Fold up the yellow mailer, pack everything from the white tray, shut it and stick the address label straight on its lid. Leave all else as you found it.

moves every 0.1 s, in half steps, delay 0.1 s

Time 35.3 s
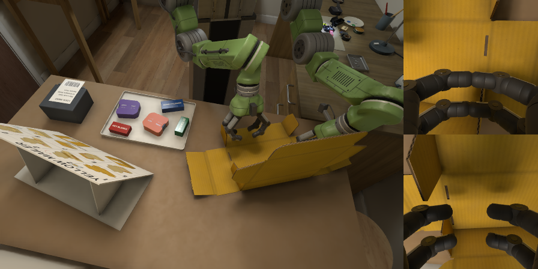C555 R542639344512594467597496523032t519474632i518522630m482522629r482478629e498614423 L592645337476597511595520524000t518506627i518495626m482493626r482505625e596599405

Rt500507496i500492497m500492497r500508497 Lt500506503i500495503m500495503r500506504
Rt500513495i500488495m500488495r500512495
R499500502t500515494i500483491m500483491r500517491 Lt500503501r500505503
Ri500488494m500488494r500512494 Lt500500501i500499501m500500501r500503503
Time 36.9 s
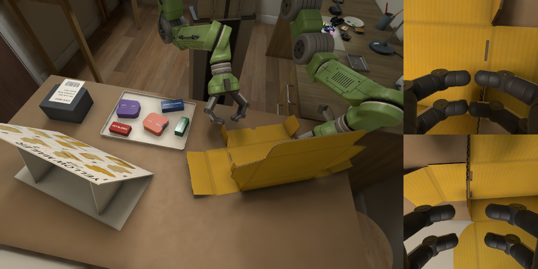C555 R528633352520565426598494520030t519477631i518523631m482523631r482477631e473616458 L592646337476596512595520525002t519510629i518492628m482491628r482505626e596599404

R497518528454506485500 Lt500486491i500519486m500519487r500484490
R499538515462502488500 Lt500490493i500514490m500516489r500487492
R501558503472500491500 Lt500495497i500509494m500509495r500492496
R503566497475500494500 Lt500499500i500503498m500503499r500498500
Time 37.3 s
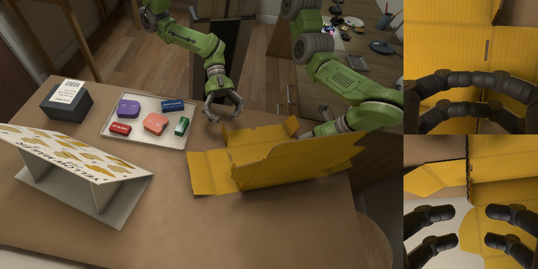C555 R528639355521541411598490519030t519477631i518523631m482523631r482477631e459612464 L592646337476596512595520525000t519506627i518495627m482493626r482504625e596599404

R504560499477498494500 Lt500504502i500497502m500497502r500504503
R504546499482498496500 Lt500505503i500495503m500496503r500505504
R502536501486500498500 Li500496502
R500532500488500498500 Lt500496498i500505497m500505497r500498500
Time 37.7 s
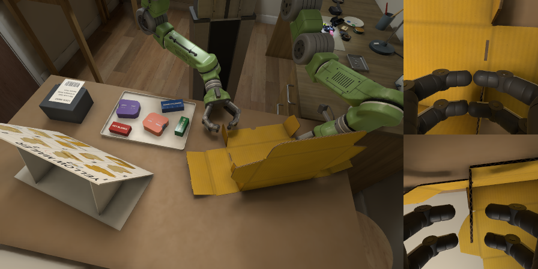C555 R528649355523528407597490521030t519477631i518523631m482523631r482477631e457614462 L592646337476596512595520525003t519511630i518492629m482490629r482505626e596599404

R501528498491500497500t500504500i500496500m500496500r500504500 Lt500489493i500515490m500515490r500490494
Rt500506500i500495500m500495500r500505500 Lt500486490i500519486m500519486r500484489
R497530495i500495500m500495500r500505500 Lt500491494i500513491m500515491r500488493
R497534495494504500500t500503500i500495500m500495500r500505500 Lt500496498i500508495m500508496r500493496
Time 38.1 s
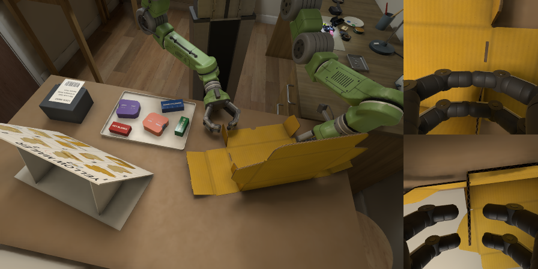C555 R529648355525527407597490523021t519482630i518519631m482519631r482482631e457613463 L592646338476596512595520525000t519506627i518495626m482493626r482505626e596600404

Rt500502500i500495500m500495500r500505500 Lt499500501i500502500m500502500r500499501
Rt500502500i500495500m500495500r500505500 Lt500505503i500496503m500496503r500505504
Rt500503500i500495500m500495500r500505500 Li500495502r500505503
Rt500504500i500495500m500495500r500505500
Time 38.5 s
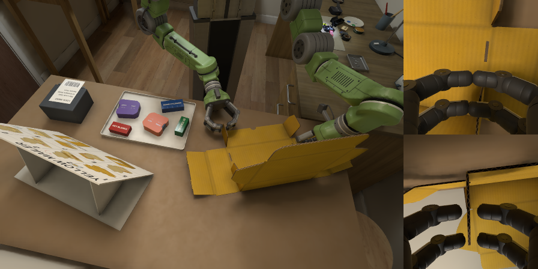C555 R529648355525527407597490523013t519485631i518513631m482513631r482487631e457613463 L592646338476596512595520525001t519510629i518493629m482490629r482505626e596599404

Rt500504500i500495500m500495500r500505500 Lt500494496i500507495m500508495r500495498
Rt500504500i500495500m500495500r500505500 Lt500487492i500517488m500517488r500487492
Rt500504500i500495500m500495500r500505500 Lt500486491i500519487m500519487r500484490
Rt500504500i500495500m500498500r500501500 Lt500492495i500514492m500515491r500488493
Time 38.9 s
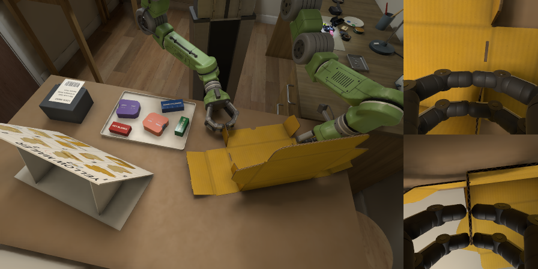C555 R529648355525527407597490523002t519490631i518508631m482508631r482492631e457613463 L592646337476596512595520525000t519506627i518495626m482493626r482504625e596599404

Rt500504500i500499499m500500499r500500499 Lt499496498i500508495m500508496r500493497
Rt500502498i500494496m500494496r500507496 Lt499500500i500502499m500502500r500499500
Rt500508494i500486490m500485490r500516490 Lt500505502i500496502m500496503r500505503
Rt500513489i500478483m500477483r500523483
Rt500514489i500477482m500477482r500524481
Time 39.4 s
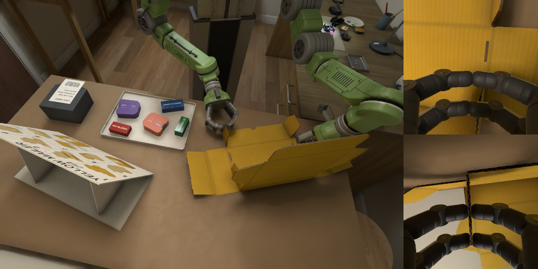C555 R529648355525527407597490523000t519492630i518506630m482507630r482493631e457613463 L592646337476596512595520525000t518509628i518494628m482491628r482505626e596599404

Rt500513490r500524482 L503506499t500494497i500507495m500508495r500495498
Rm500477483 Lt500488492i500516488m500517488r500487492
Lt500486491i500519487m500519486r500484490
R497530495i500478483 Lt500492495i500513492m500514491r500488493
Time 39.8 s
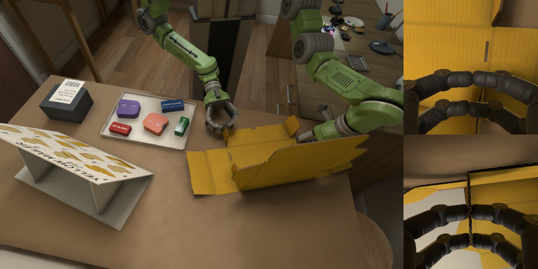C555 R529648355525527407597490523000t519492630i518506630m482507630r482492631e457613463 L592646337476596512595520525000t519506627i518495626m482493626r482505625e596599404

R499516497496502499500 Lt500496498i500507496m500508496r500493497
R501500498502502501500i500478484m500478484r500523483 Lt499501501i500501500m500502501r500499501
R499492491511508504500 Lt500504503i500496503m500496503r500505504
R502486482525510508500e525518487 Lt500504502i500496502r500505503
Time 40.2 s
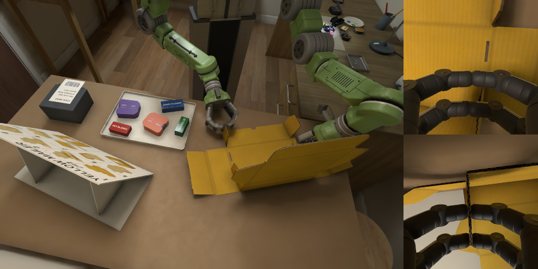C555 R529648355524530408597490523000t519493630i518506631m482506630r482492631e457614462 L592646337476596512595520525000t519508628i518495627m482492627r482505626e596599404

R505482472540508513500e557528487
R508482469551502517500e582536474 Lt500495496i500507495m500508495r500496498
R513482466558498517500e605540442 Lt500489493i500516489m500516489r500488493
R516486463562496516500e616542403 Lt500487492i500517488m500518488r500485491
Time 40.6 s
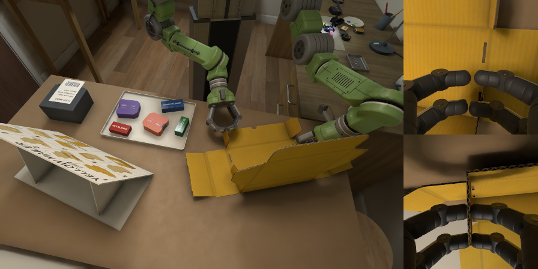C555 R529646350516557419599495516000t519492630i518506631m482506630r482492630e472620456 L592646337476596512595520525000t519508627i518495627m482492627r482505625e596600404

R516492459566494517500 Lt500492495i500512492m500513492r500488493
R516496459568494518500t499512490i500479483m500479485r500522484 Lt500497498i500507496m500507496r500493497
R514504458568496518500 Lt500501501i500501500m500501500r500499501
R513510460566496516500 Lt500504503i500496503m500496503r500504503
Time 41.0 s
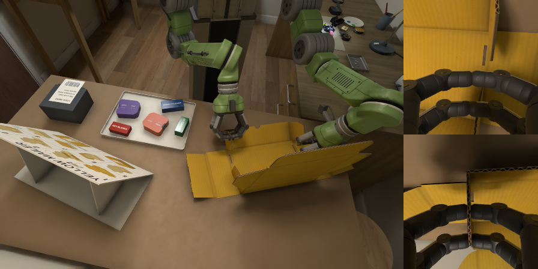C555 R532645342510587452598499519000t518492630i518506631m482506630r482493630e494623428 L592646337476596512595520525000t519507627i518495627m482493627r482505626e596599404

R511516461565496515500 Lr500505503
R510522463563496514500
R510524470556498514500 Lt499495497i500506496m500507496r500496499
R508526475549498512500t501513491i500480484r500522486 Lt500490494i500515490m500515490r500488493
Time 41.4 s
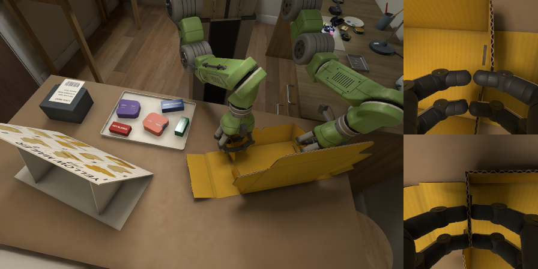C555 R534647335501600494598500522000t517492630i518506630m482507630r482493630e505612402 L592646337476596512595520524002t519510629i518492629m482490629r482506626e596599404

R506526483539498509500 Lt500488492i500517487m500518487r500486491
R503524491532498506500 Li500515490m500517489
R501520498522498505500 L502506501500502500500t500490494r500486492
R499516502513500504500 L502508501500506500500m500516491
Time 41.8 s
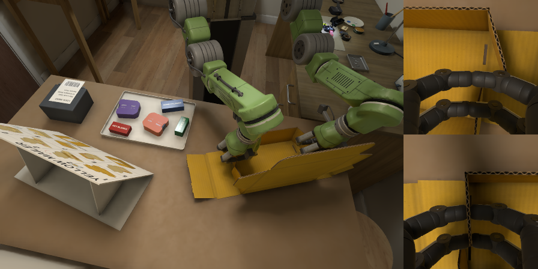C555 R535650331496598520597499524000t518492630i518506630m482507630r482492630e510601389 L592646337476596512595520525000t519506627i518495627m482493626r482504626e596600405

R498512506506500502500 L501510504498504499500i500516490r500485492
R498510508 L499510508494502500500t500502503i500498503m500498504r500503505e499506516
L500510506488500498500t500498503i500501503m500501504r500500504
L500512506484500497500m500502503
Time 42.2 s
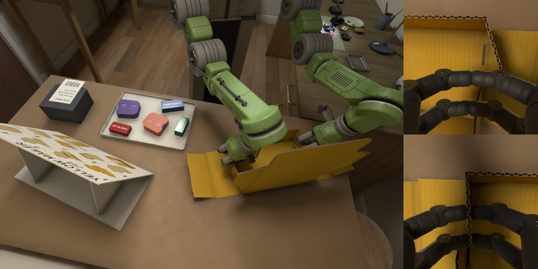C555 R536650331495597523597499525000t518492629i518506630m482507631r482492630e510600388 L592646337477597509595520521000t519507629i518495629m482492629r482504628e595600407

L498514506482500498500t500500501i500501500m500502500r500501502
L498516506484500499500t500494496i500511493m500511493r500492496
L498518506489500501500t500489492i500519486m500519486r500484489
Lt500486491i500522484m500522484r500480486
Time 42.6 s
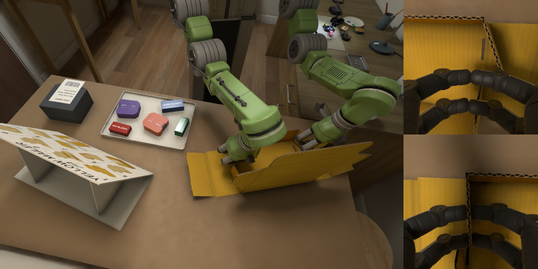C555 R535651332495597524597499525000t518492629i518506630m482506631r482492631e510600388 L593646337480598497596520519000t519505629i518494630m482493631r482504629e595605412

Rt500512492i500480486m500479483r500522484e501486504
Re501486504 L498516508499498502500
Re501488504
Re501488504
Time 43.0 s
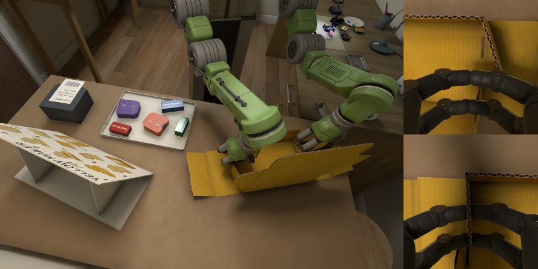C555 R535651332495597524597499525000t518492629i518506630m482506631r482492631e510600388 L593646337481598496596520518000t519504629i518495630m482494630r482504629e594605413

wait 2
L497512503513500506500
L497506501526500511500
L500502500532498513500
L503498499530498512500
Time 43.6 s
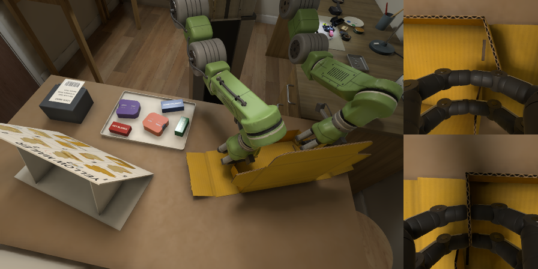C555 R535650332495597523597499525000t518492629i518506630m482506631r482492631e510600388 L592646337477597508596521520000t519504629i518495630m482494629r482504629e596599406

L504496499520498509500
Rm500478482r500523483
Re497486501 L501504504e501492496
Re497486501 L500508506e499496502
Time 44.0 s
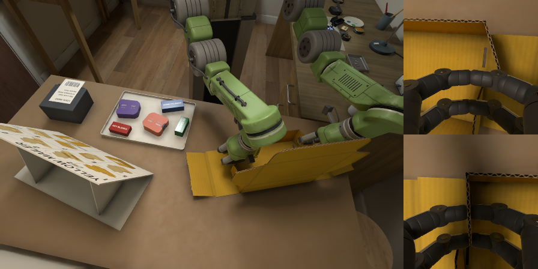C555 R535651332495597524597499525000t518492629i518506630m482506631r482492631e510600388 L593645337472594518594523524000t519504629i518495630m482494629r482504629e597595402

Re497486501 L500514506
Re497486501 L501516504498500499500
Re497486501 L501514504t500491494i500516489m500515490r500486490
Re497486501 Lt500488491i500521484m500520486r500481486
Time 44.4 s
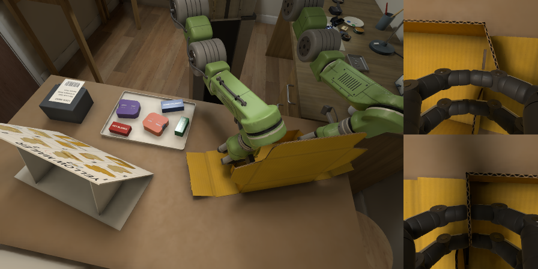C555 R535651332495597523597499525000t518492629i518506630m482506631r482492631e510600388 L593646338472595517594523524000t519504629i518494630m482494629r482504629e597595403

Li500522484
hold
Rt500512493i499480487m499478481 L499512502
R497502503 L498506499504502501500
R497498503496500501500 L499498497506502500500
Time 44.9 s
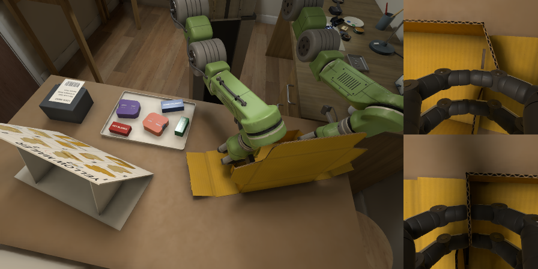C555 R535650332495597523597499525000t518492629i518506630m482506631r482492631e510600388 L593646338473595517594523524000t519504629i518495630m482494629r482504629e597595402

R497498503492500499500 L501496496505502497500
R498498506490500499500 L501494496503502497500
R498498506492502499500
hold
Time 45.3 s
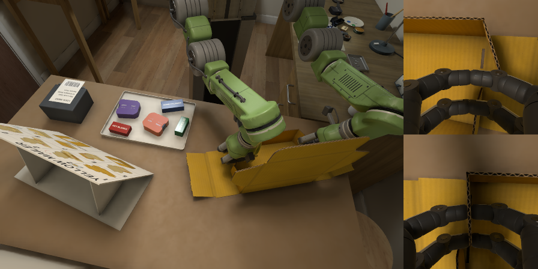C555 R535650332496598519597500525000t518492630i518506630m482506631r482492631e509602391 L593645337475594521595520523000t519504629i518495630m482494629r482504629e597592400

R499502502500500500500 L499504504497500503500
R499504502504500501500 L500508506496498507500
R498504499504500501500 L499514508496498507500
R498506499504500501500 L500516506496498505500t500491494i500516489m500515490r500486490
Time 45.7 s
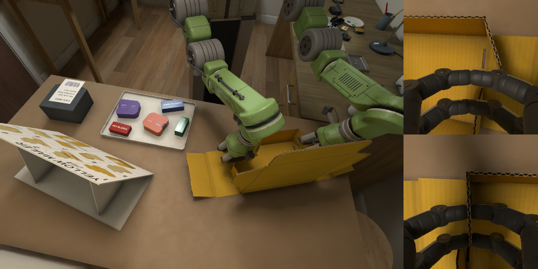C555 R535650332496598519597499524000t518492630i518506630m482506631r482492631e509601390 L593646338472594519594523523000t519504629i518495630m482494629r482504629e597595402

L501514504r500486491
Lt499487491i500522484m500520486r500481486
Re501464503 Le501488496
Re499464502
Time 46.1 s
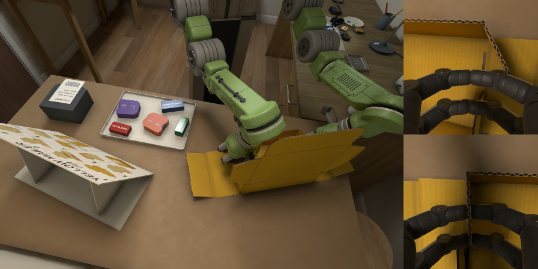C555 R535650332496598521597499524000t518492630i518506630m482506631r482492631e509601389 L593647338471594517594525524000t518504629i518495630m482494629r482504629e598595403

Re499464502
Re499464502
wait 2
R499504502502500501500 L501500498504500501500
R500504500504500501500 L499496497508500502500
